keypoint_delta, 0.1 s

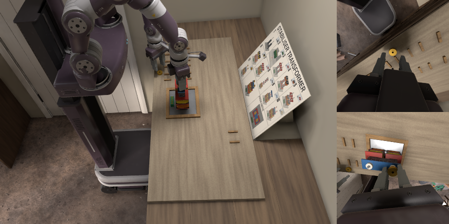R -21 835 803, -1 100 0, 31 0 -95, 27. L -128 932 1035, 0 100 0, 71 0 70, 40. Base. Camera 1007, -7 78 62, 100 9 0

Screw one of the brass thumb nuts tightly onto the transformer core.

R500502500495499515505500486 L500500500 B500500500
